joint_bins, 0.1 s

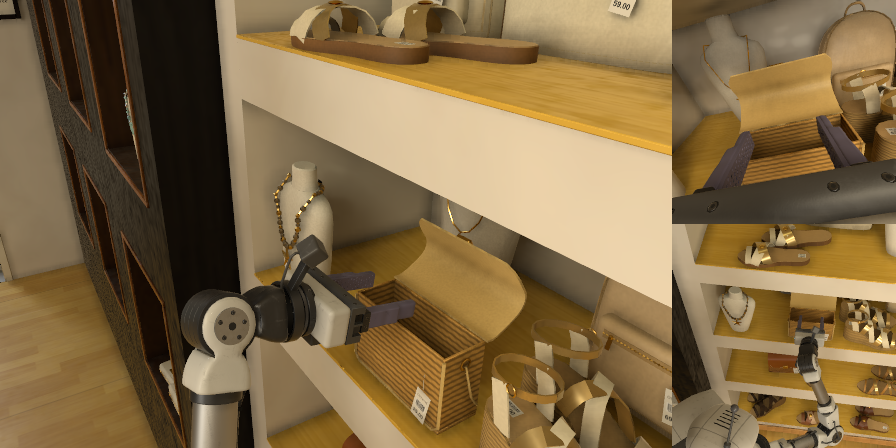R joints 13 62 -32 125 -137 83 22, 726 277 172, 68 71 -18, 73 -69 0, 73. Torso joints 631. Camera 813 -326 555, -22 88 -42, 97 24 0

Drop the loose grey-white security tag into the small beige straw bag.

132 131 134 135 136 135 132 179 128
